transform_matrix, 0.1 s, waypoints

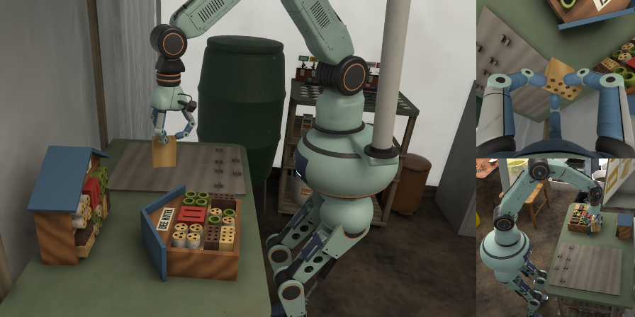R 485 182 194, 1 0 -100, 98 21 1, 31, tips 0 -24 132, 21 11 133, -21 11 133. Base. Camera 407 1110 581, -11 -90 -43, -99 9 7
matrix: -0.206 0.979 0.008 0.485 0.979 0.206 0.001 0.182 -0.001 0.008 -1.000 0.194; gripper: 0.031; thumb: 0.000 -0.024 0.132; index: 0.021 0.011 0.133; middle: -0.021 0.011 0.133
base: 0.000 0.000 0.000

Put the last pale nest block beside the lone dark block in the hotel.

matrix: -0.151 0.989 0.000 0.463 0.989 0.151 0.005 0.203 0.005 0.001 -1.000 0.194; gripper: 0.018; thumb: 0.000 -0.021 0.130; index: 0.012 0.009 0.128; middle: -0.013 0.008 0.128
base: 0.000 0.000 0.001
